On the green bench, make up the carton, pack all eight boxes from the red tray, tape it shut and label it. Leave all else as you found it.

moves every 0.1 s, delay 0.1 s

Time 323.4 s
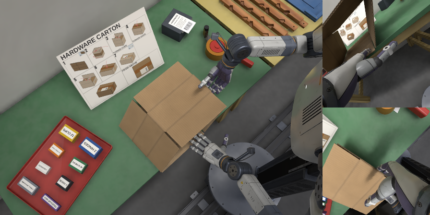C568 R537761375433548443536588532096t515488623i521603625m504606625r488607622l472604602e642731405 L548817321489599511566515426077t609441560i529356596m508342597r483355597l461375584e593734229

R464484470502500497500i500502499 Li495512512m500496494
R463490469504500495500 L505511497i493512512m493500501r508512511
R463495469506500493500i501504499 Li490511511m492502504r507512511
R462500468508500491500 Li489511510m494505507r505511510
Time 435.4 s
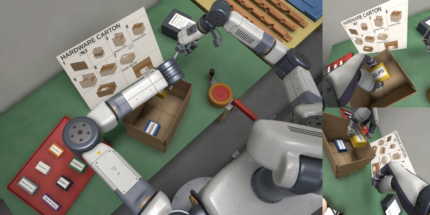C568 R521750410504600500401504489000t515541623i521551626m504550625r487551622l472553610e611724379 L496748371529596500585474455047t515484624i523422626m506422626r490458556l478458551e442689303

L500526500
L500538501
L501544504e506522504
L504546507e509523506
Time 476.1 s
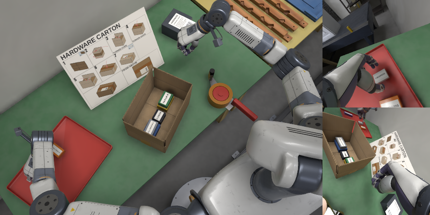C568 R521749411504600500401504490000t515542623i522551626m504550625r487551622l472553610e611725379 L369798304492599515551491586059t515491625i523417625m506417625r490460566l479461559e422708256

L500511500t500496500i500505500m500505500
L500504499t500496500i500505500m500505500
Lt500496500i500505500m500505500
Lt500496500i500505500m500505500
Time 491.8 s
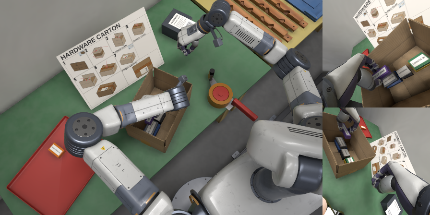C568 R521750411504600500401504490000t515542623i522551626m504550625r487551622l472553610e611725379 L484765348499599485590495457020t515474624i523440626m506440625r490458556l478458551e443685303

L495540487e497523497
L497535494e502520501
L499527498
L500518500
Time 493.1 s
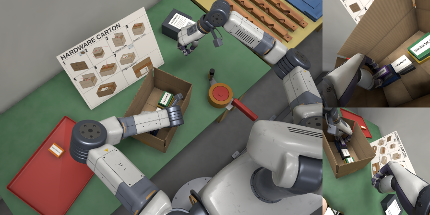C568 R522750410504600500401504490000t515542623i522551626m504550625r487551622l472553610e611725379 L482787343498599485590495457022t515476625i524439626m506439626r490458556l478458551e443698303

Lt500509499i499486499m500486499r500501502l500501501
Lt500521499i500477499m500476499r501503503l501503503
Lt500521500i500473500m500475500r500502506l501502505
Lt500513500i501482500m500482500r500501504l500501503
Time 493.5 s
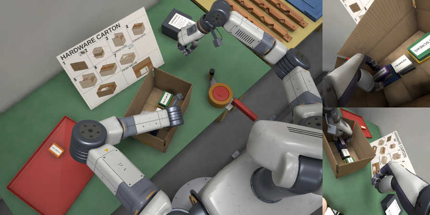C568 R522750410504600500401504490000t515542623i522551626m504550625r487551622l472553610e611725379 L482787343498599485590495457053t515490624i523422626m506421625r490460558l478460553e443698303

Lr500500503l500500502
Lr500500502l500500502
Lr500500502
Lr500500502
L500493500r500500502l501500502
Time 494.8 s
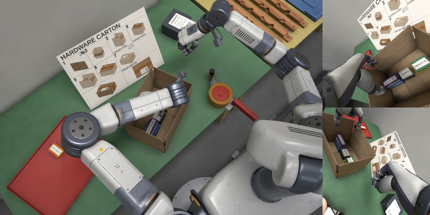C568 R522750411504600500401504490000t515542623i522551626m504550625r487551622l472553610e611725379 L484756349499599485591495459074t515498624i524409626m506409625r490460566l479461559e442680302

L437487489504480501500e473496462
L429501488504477501500e474502461
L428505489505477502500e478504463
L429506488505477502500e481506464
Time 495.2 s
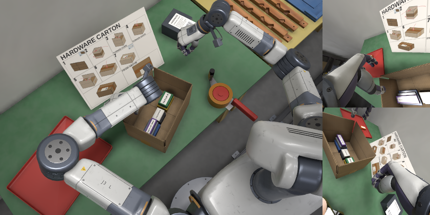C568 R521749410504600500401504490000t515542623i522551626m504550625r487551622l472553610e611725379 L456748346502600492599497488074t515498624i524409626m506409625r490460566l479461559e432676287

L430507487505476502500e484508467
L429511484505475502500e487510471
L431516482505474502500e489513474
L434522479506474502500e491515477
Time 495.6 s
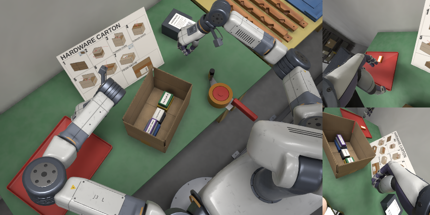C568 R522749410504600500401504490000t515542623i522551626m504550625r487551622l472553610e611725379 L427752340501600500597499523074t515498624i524409626m506408625r490460566l479461559e425679273

L438528477506473502500e493517481
L440531475506472502500e495519486
L441533475506472502500e497518491
L444536475505474502500e498519497
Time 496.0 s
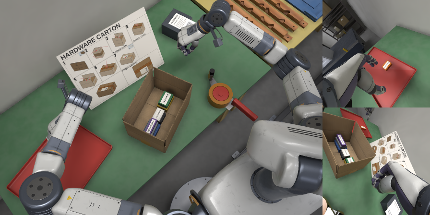C568 R522750410504600500401504490000t515542623i522551626m504550625r487551622l472553610e611725379 L400764331498600508580497560074t515498624i524409626m506408625r490460566l479461559e422686265

L449540478505476502500
L463542484504482502500
L482540492502491501500
L496528498
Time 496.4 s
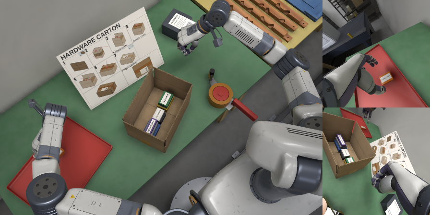C568 R521749410504600500401504490000t515542623i522551626m504550625r487551622l472553610e611726379 L381781322493599512559494581074t515498624i524409626m506408625r490460566l479461559e422696265

L501513501
hold
hold
hold
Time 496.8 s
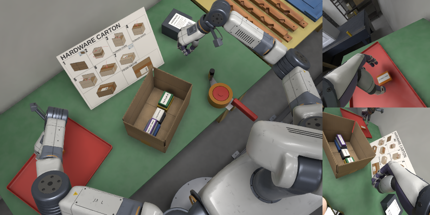C568 R522750411504600500401504490000t515542623i522551626m504550625r487551622l472553610e611726379 L381786322492599512559494581074t515498624i524409626m506408625r490460566l479461559e423700267

L500512500t500494500i500504500m500505500
L501525500
L502532500t500494500i500504500m500505500e506515511
L501532500500501500500t500495500i500504500m500505500e507513510
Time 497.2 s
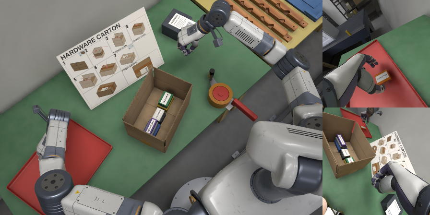C568 R522750410504600500401504490000t515542623i522551626m504550625r487551622l472553610e611726379 L381793322492599512559494581066t515493624i524412626m506413625r490460566l479461559e424703268

L501527500t500495500i500504500m500505500
L501521500t500495500i500504500m500505500
L500511500t500496500i500504500m500505500
Lt500496500i500504500m500505500
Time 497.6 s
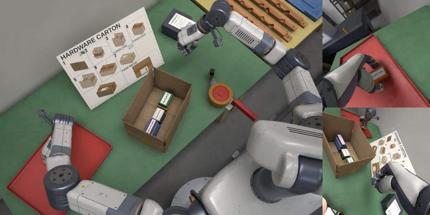C568 R522750410504600500401504490000t515542623i522551626m504550625r487551622l472553610e611725379 L382803322493599512559494580055t515488624i524416626m506418625r490460566l479461559e426709273

Lt500496500i500505500m500505500
L500500500t500496500i500505500m500505500
Lt500496500i500505500m500505500
Lt500496500i500506500m500505500
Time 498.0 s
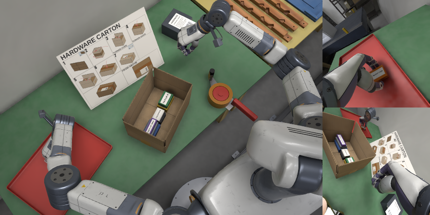C568 R522750410504600500401504490000t515542623i522551626m504550625r487551622l472553610e611725379 L381803322492599512559494580046t515484624i524421626m506424625r490460566l479461559e427709273

Li500506500m500505500
Lt500496500i500506500m500505500
Lt499501500i500506500m501500500
Lt499500500i500501500m500501500
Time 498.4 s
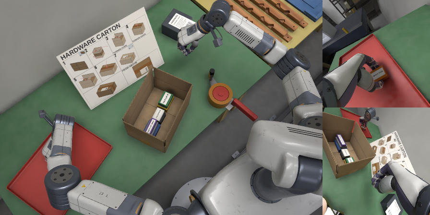C568 R521750410504600500401504490000t515542623i522551626m504550625r487551622l472553610e611725379 L381803322492599512559494580038t516481624i524428626m506428626r490460566l479461559e427709273

Lt500493499i499503499m500503499r500500499l500500499
L500497500t501485498i499505499m500507498r500500497l500500497
L500485500t502481496i499508498m500509497l501500497
L500469500r500500497
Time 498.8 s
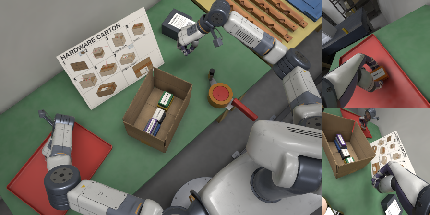C568 R521750411504600500401504490000t515542623i522551626m504550625r487551622l472553610e611725379 L382802322493599512559495580036t515480624i523429626m506429625r490460564l478461558e426709273

L503453501500502500500t502482496i499510498m499510497r500500497l501499498
L508443503500505500500l501499498e490465479
L522441509500512500500r500500497l500500498e491465481
L536447516500520500500r500500497l500500498e493468482
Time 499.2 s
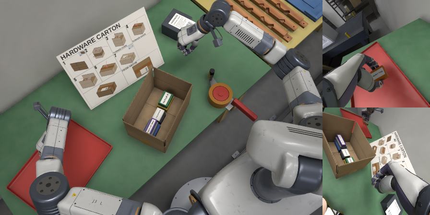C568 R521749410504600500401504490000t515542623i522551626m504550625r487551622l472553610e611725379 L384782323493599513563494577035t516480624i524429626m506430625r490460561l479460555e423699266

L548454521500527500500
L554459523500531500500t501482496r500499497l500499498
L558463525500532500500
L558466525499531500500e502481504
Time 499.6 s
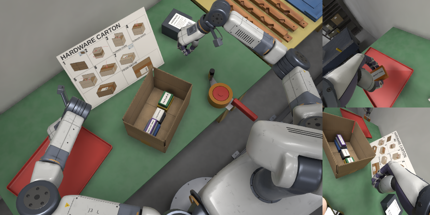C568 R522750411504600500401504490000t515542623i522551626m504550625r487551622l472553610e611725379 L405763332498599515589495546035t516480624i524430626m506430625r490460558l479460553e421687259

L560471527499529499500r500499499l500499499e504481513
L563476528500526499500e505485518
L565485529500523499500e508491528
L566491529500520500500t500482496r499499499l500499499e511494536
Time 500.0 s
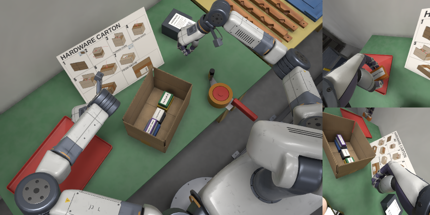C568 R521749410504600500401504489000t515542623i522551626m504550625r487551622l472553610e611725379 L427752342503599514599495512035t516480624i524430626m506430625r490459557l478459552e422680264

L566496530500517500500e515495542
L566498530500515499500e519498545
L568499529500515499500e523499547
L567499528500515499500e527499546
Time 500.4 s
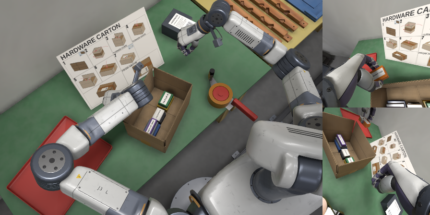C568 R521750410504600500401504490000t515542623i522551626m504550625r487551622l472553610e611725379 L459750356507599512598495483035t515480624i523430626m506430625r490458556l478458551e429678281

L567499529500515500500e531500546
L565499529500515500500e533502543
L556499525501513499500e531501535
L543500518500510499500
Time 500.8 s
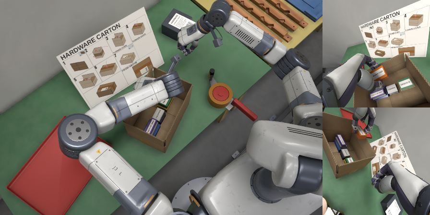C568 R522750411504600500401504490000t515542623i522551626m504550625r487551622l472553610e611725379 L487749367510599510592495462035t515480624i523430626m506430625r490458556l478458551e442678300

L524499510
L508499503500502500500
hold
hold
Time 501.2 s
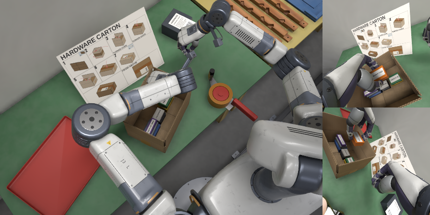C568 R522750411504600500401504490000t515542623i522551626m504550625r487551622l472553610e611725379 L496749371511599509589495456035t515480624i523430626m506430625r490458556l478458551e449679308

hold
L500515500
L500531501
L502543505e506524508
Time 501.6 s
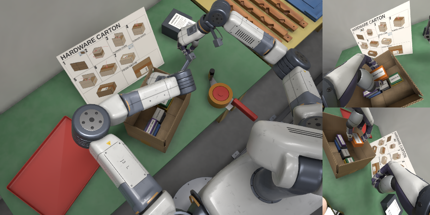C568 R522749410504600500401504490000t515542623i522551626m504550625r487551622l472553610e611725379 L496753371511599509589495456035t515480624i523430626m506430625r490458556l478458551e449680308

L505547510e512527512
Re501499500 L508548514501500500500e516529514
L509545516e518528513
L507540512e516526510
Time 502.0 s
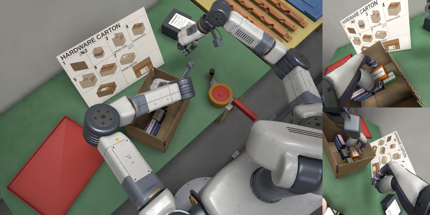C568 R521750410504600500401504489000t515542623i522551626m504550625r487551622l472553610e611725379 L498773375511599510589495456035t515480624i523430626m506430625r490458556l478458551e453691312

L503534506e509522504
L500527501e506517502
L500518500
L500510500
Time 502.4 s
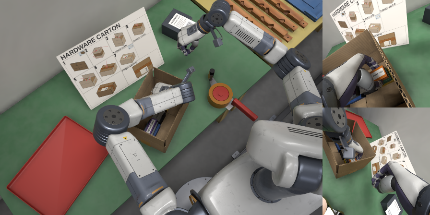C568 R521750411504600500401504490000t515542623i522551626m504550625r487551622l472553610e611725379 L499786378511599510589495456035t515480624i523430626m506430625r490458556l478458551e458701315

hold
L500500500
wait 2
Lt501491499i500505499m500505499
Lt500499500i500501500m500501500
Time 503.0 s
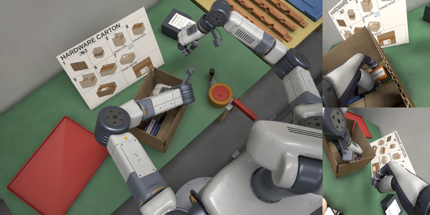C568 R521750411504600500401504490000t515542623i522551626m504550625r487551622l472553610e611725379 L499788378511599510589495456035t515480624i523430626m506430625r490458556l478458551e459702315

Lt500502500i500498500m500498500
Lt500504500i500495500m500496500
Lt500505500i500492500m500492500r500501502l500501501
Lr501503503l501502505
Lt500501500i500497500m500496500r500501506l500501503
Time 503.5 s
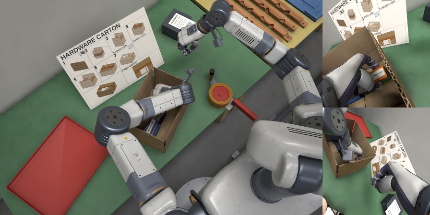C568 R522750410504600500401504490000t515542623i522551626m504550625r487551622l472553610e611725379 L499788378511599510589495456044t515484625i524425626m506425626r490458556l478458551e459702315

Ll501502505
Lm500501500r500500503l500500503
Lt500499500r500500502l500500503
R504499506500499500500 L500492500r500500502l500500502
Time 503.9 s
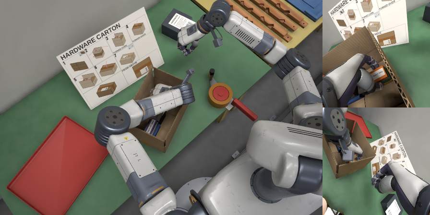C568 R522750410504600500401504490000t515542623i522551626m504550625r487551622l472553610e611725379 L499788378511599510589495456049t515485625i524422626m506421626r490460562l478460556e459702315

R511496515500498500500 L500479500r500500502
R520493528500496500500 L498465497r500500502e490477496
R528490540500495500500 L496456492r500500502l501500501e486469493
R529489543500495500500 L493447487
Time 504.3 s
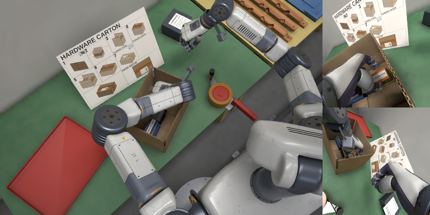C568 R526748417504600501401504486000t515542623i522551626m504550625r487551622l472553610e612723380 L499780377511599510590495456048t515485625i524422626m506422626r490460564l478460558e457698314

R524491535500495500500 L491441483
R514494521 L493437484500503500500l500501501e482460482
R506497509 L497436488501509501500e485458481
L502445489504518503500e484465478
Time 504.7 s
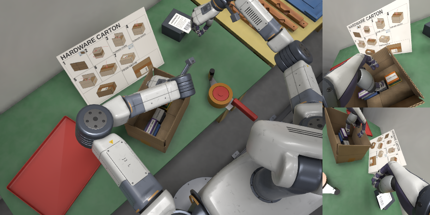C568 R536745431503600500402503480000t515542623i522551626m504550625r487551622l472553610e610717382 L496759372511599511589495455048t515485625i524422626m506422626r490460566l479460559e449682308

L505459487506528505500e480475473
L506473485508534506500e478482469
L506481484508535506500
R499500500500499500500 L505488483508535506500
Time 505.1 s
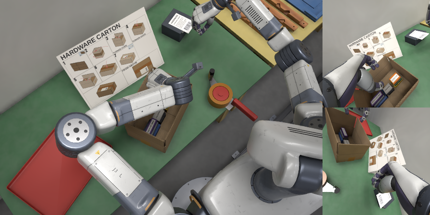C568 R537744432503600501402504480000t515542623i522551626m504550625r487551622l472553610e610717382 L497737366509598515567506426048t515485625i524422626m506422626r490460566l479461560e441670297

L505494484508535506500
R500500500500500500500 L505500484508535505500e476505462
L506505484509535505500e479507463
L505510484509535506500
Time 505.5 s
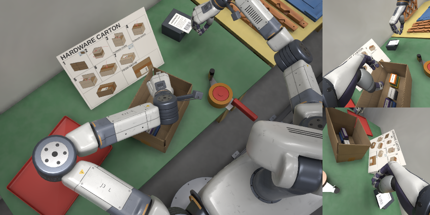C568 R536744432503600501402503480000t515542623i522551626m504550625r487551622l472553610e610717382 L500734360510597522521520404048t515485625i524422626m506422626r490460566l479461560e431671283

L505517484508536506500
L504522485508534505500
L503525487507529504500
L502521491505521503500
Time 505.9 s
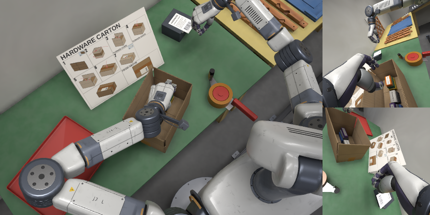C568 R536744432503600501402504480000t515542623i522551626m504550625r487551622l472553610e610717382 L502739353514595528470531410048t515485625i524422626m506422626r490460566l479461560e425676270

L501512496502510501500
hold
hold
hold
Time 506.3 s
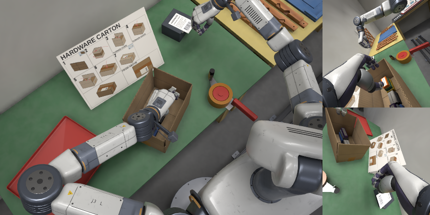C568 R536744432504600501402504480000t515542623i522551626m504550625r487551622l472553610e610717382 L503745351517594530452534419048t515485625i524422626m506422626r490460566l479461560e423678268

hold
B499507498
B496519495
B493533491
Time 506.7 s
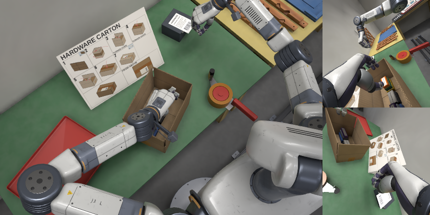C568 R536745431503600500402503480000t515542623i522551626m504550625r487551622l472553610e610717382 L502745350517594529452534419048t515485625i524422626m506422626r490460566l479461560e423678267

B491544488
B489552486
B488557485
B487559484
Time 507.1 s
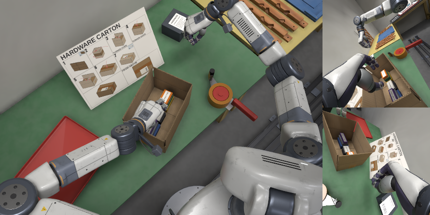C568 R528744420503600500401503483000t515542623i522551626m504550625r487551622l472553610e600717368 L492745340518594529450534420048t515485625i524422626m506422626r490460566l479461560e410678260

B486557484
B486551486
B488543488
B492532491
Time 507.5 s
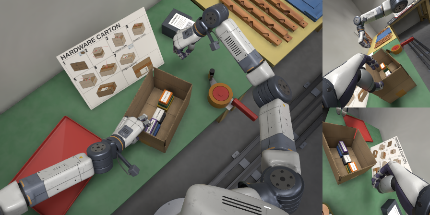C568 R516744401504600500401504488000t515542623i522551626m504550625r487551622l472553610e587717348 L475745323520594528446534423048t515485625i524422626m506422626r490460566l479461560e391678249

B495520494
hold
hold
hold
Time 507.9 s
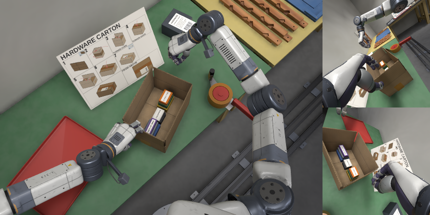C568 R513744397504600500401504490000t515542623i522551626m504550625r487551622l472553610e581717340 L471745320520594528445534424048t515485625i524422626m506422626r490460566l478461560e384678245

hold
hold
hold
hold
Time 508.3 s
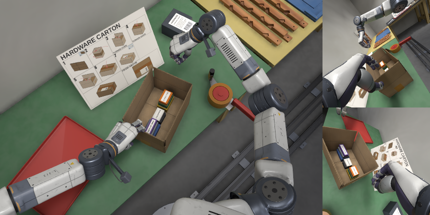C568 R513744397504600500401504490000t515542623i522551626m504550625r487551622l472553610e582717341 L472745320520594528445534424048t515485625i524422626m506422626r490460566l479461560e385678245

hold
hold
R500503500 L500503500
R499510500e500509500 L499510500e500510500
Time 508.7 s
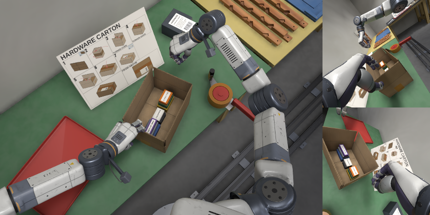C568 R514744397503600500401503490000t515542623i522551626m504550625r487551622l472553610e582717340 L472745320520594528445534424048t515485625i524422626m506422626r490460566l479461560e384678245

R499518500e500518500 L499518500e500518500
R500522500e500523500 L500522500e500522500
R500519501e500521500 L501519501e500519500
R501513500e500514501 L500513500
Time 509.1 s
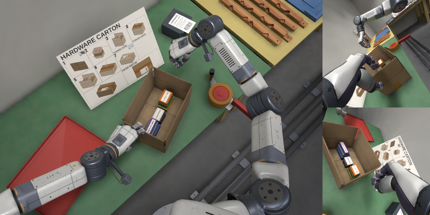C568 R513752397504600500401504490000t515542623i522551626m504550625r487551622l472553610e582723340 L472753320520594528445534424048t515485625i524422626m506422626r490460566l479461560e384685245

hold
R500500499
hold
hold
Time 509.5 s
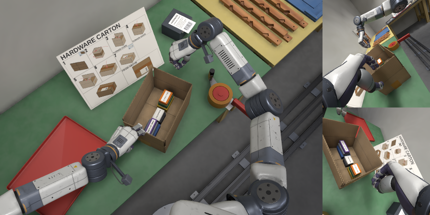C568 R513754397504600500401504490000t515542623i522551626m504550625r487551622l472553610e582727340 L472755320520594528445534424048t515485625i524422626m506422626r490460566l479461560e384688245

hold
R499513498 L501513503t500496500i500505500m500504500
R497523495 L503524506t500495500i500506500m500506500
R494524488 L506524513t500495500i500506500
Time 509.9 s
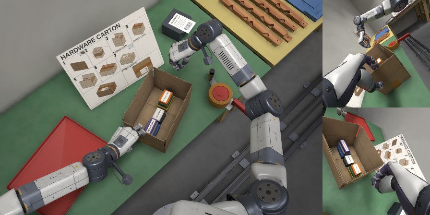C568 R513757396504600500401504490000t515542623i522551626m504550625r487551622l472553610e582727340 L472758320520594527445534424044t515483625i524424626m506424626r490460566l479461560e384689246

R491516482 L509516520t500495500i500507500m500506500
R490509477 L511508523t500496500i500507500m500506500
R489504476i499497499 L512505524t500496500i500507500m500505500
R489505476 L511507524t500495500i500507500m500505500
